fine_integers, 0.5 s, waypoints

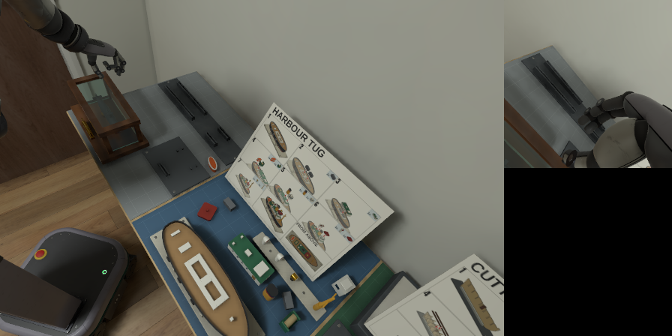R 425 -198 1051, 0 -1 -100, 77 -64 0, 32, tips 13 17 105, 20 62 105, 5 62 106, -9 34 55. Base. Camera -156 -669 1565, 60 1 -80, 22 -96 15
42541,-19774,105110,28354,13396,-27,3183,1269,1729,10458,1968,6167,10528,528,6176,10566,-878,3367,5511,0,0,0

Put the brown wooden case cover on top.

done
